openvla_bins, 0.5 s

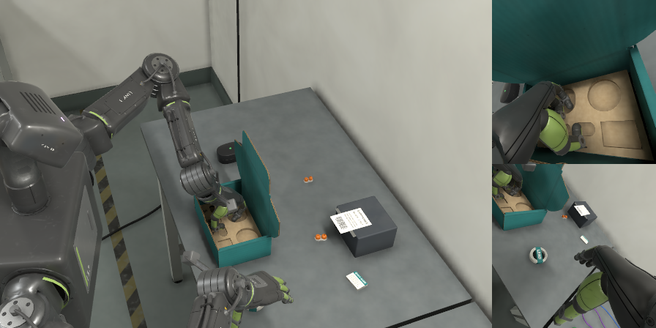R 19 297 1206, 1 73 68, 71 -48 52, 96, tips 15 -12 123, 21 106 124, 4 106 125, -13 107 122, -28 104 102. L -49 160 1536, -10 81 58, -70 36 -61, 16, tips 17 -25 107, 17 -69 108, 6 -44 66, -10 -42 58, -22 -41 52. Base. Camera 1165, 0 -74 -67

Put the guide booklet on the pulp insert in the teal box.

128 128 128 128 128 128 255 128 128 128 128 128 128 128 128 128 128 128 128 128 128 128 127 104 104 128 128 128 43 128 128 128 128 128 128 128 128 131 128 130 132 128 128 133 128 128 128
